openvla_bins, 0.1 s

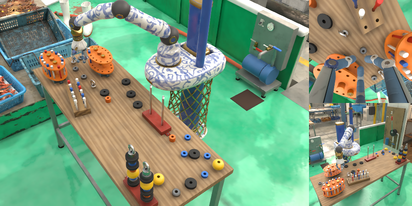R -451 -267 2027, -1 74 67, -80 -41 44, 25, tips 0 -21 147, 17 10 146, -18 10 146. Base. Camera 1326, 1 -74 -67

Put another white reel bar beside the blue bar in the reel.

125 141 116 128 121 121 48 128 128 128 128 128 128 128 128 128 128 128 128
